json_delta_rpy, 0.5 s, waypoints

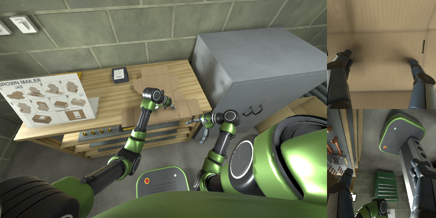R 343 -260 -6, -19 53 -83, -91 -41 -6, 126, tips 0 -75 145, 12 74 147, -12 73 147. L 539 -90 18, 23 0 -97, -10 -99 -2, 126, tips 0 75 145, 12 -74 147, -12 -74 146. Base. Head -10 57. Camera 100 -13 694, 54 -9 -84, -17 -99 0

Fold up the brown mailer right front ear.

{"right": {"position": {"x": 14.7, "y": -21.6, "z": 0.0}, "rotation": {"roll": 7.1, "pitch": -17.3, "yaw": 4.0}, "index": {"index_x": 0.0, "index_y": -0.1, "index_z": 0.0}, "middle": {"middle_x": 0.0, "middle_y": 0.3, "middle_z": -0.1}}, "left": {"position": {"x": -1.2, "y": 1.7, "z": -10.4}, "rotation": {"roll": 0.1, "pitch": 0.3, "yaw": -0.2}, "grip": 0.93, "thumb": {"thumb_x": 0.0, "thumb_y": -10.8, "thumb_z": 3.7}, "index": {"index_x": 0.0, "index_y": 0.1, "index_z": 0.1}, "middle": {"middle_x": 0.0, "middle_y": 23.0, "middle_z": 6.0}}, "base": {"forward": 0.0, "left": 0.1, "turn_left": 0.0}}
